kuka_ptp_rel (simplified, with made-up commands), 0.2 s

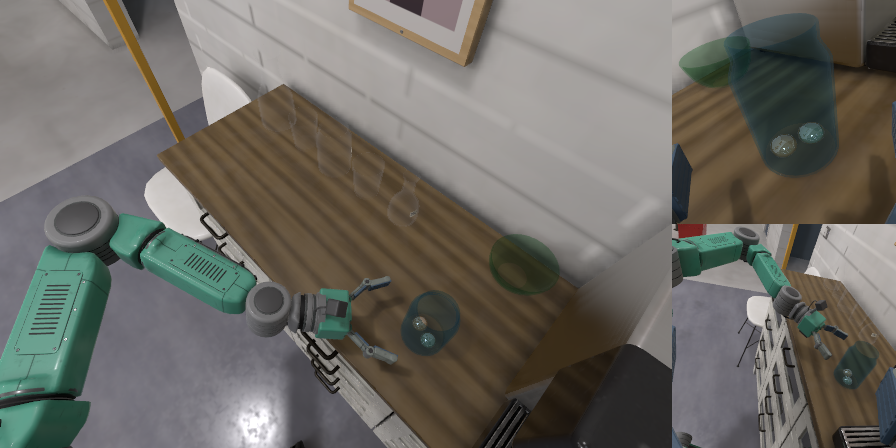R joints 95 67 130 125 146 49 -24, 322 -160 353, 5 98 -21, 100 -3 6, 116. L joints 99 66 73 127 7 26 86, 561 214 87, 81 -56 -20, -57 -82 0, 116. Torso joints 219. Base. Camera 371 100 698, 30 46 -84, 82 -57 -1

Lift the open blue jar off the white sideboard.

R: PTP_REL {A1 0.03, A2 0.05, A3 0.03, A4 0.07, A5 0.03, A6 -0.02, A7 0.03}
L: PTP_REL {A1 -5.69, A2 -4.88, A3 3.70, A4 -4.94, A5 -6.79, A6 0.34, A7 4.48}
